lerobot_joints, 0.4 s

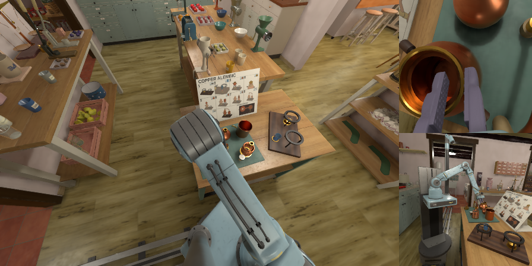R joints -86 55 -15 103 -72 35 -51, 311 493 867, 64 -1 -77, -3 -100 0, 20. Torso joints 575. Camera -12 235 1549, 37 38 -84, 72 -70 0
{"j1.pos": -86.4, "j2.pos": 54.7, "j3.pos": -15.4, "j4.pos": 103.4, "j5.pos": -72.1, "j6.pos": 35.1, "j7.pos": -51.3, "grip.pos": 27, "t1.pos": 575.4}

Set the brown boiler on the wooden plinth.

{"j1.pos": -86.5, "j2.pos": 55.2, "j3.pos": -15.4, "j4.pos": 103.2, "j5.pos": -72.3, "j6.pos": 34.8, "j7.pos": -50.8, "grip.pos": 27, "t1.pos": 575.4}
